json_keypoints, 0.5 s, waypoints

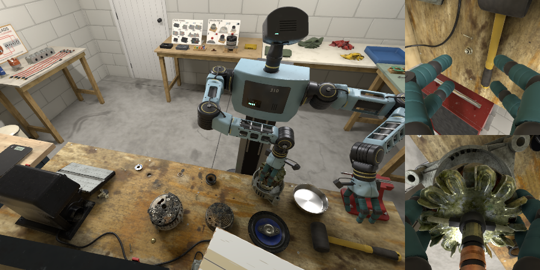R 343 119 143, 0 0 -100, 94 -35 0, 95, tips 20 -55 131, 19 55 132, -19 56 132, -19 -56 132. L 453 421 200, 48 23 -85, -83 -21 -52, 47, tips 19 32 131, 19 -31 131, -19 -31 131, -19 31 131. Base. Camera 932 42 885, -66 -29 -69, -38 93 -3
{"right": {"points": [342.6, 119.2, 262.8, 289.0, 139.4, 142.8, 396.4, 99.6, 142.8], "thumb": [19.8, -55.3, 131.2], "index": [18.6, 55.5, 131.8], "middle": [-18.6, 56.4, 131.8], "ring": [-18.6, -56.4, 131.8]}, "left": {"points": [395.9, 392.9, 302.2, 425.1, 413.9, 182.9, 480.8, 427.9, 218.0], "thumb": [18.8, 32.2, 131.3], "index": [18.6, -31.3, 130.7], "middle": [-18.6, -31.2, 130.7], "ring": [-18.6, 31.5, 131.0]}, "base": [0.0, 0.0, 0.000]}

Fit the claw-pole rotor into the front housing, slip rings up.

{"right": {"points": [342.2, 120.1, 262.1, 295.6, 137.6, 142.1, 388.9, 103.0, 142.1], "thumb": [18.7, -28.3, 132.1], "index": [18.6, 15.2, 130.5], "middle": [-18.6, 13.5, 130.1], "ring": [-18.6, -14.4, 130.7]}, "left": {"points": [394.8, 392.3, 302.8, 424.2, 413.3, 183.6, 479.9, 427.3, 218.8], "index": [18.6, -30.9, 130.8], "middle": [-18.6, -31.5, 130.7], "ring": [-18.6, 31.5, 131.1]}, "base": [0.0, -0.1, 0.000]}
